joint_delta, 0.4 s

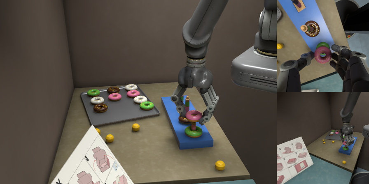R joints -98 24 -44 144 -131 -29 13, 234 265 114, 0 -1 -100, -98 -21 0, 54, tips 0 -39 176, 30 35 178, 0 38 178, -30 36 178. Torso joints 809. Camera -207 1144 629, 56 -72 -40, -80 -60 -3

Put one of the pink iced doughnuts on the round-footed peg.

R589547598497585556393485t500502500i500500500m500496500r500500500
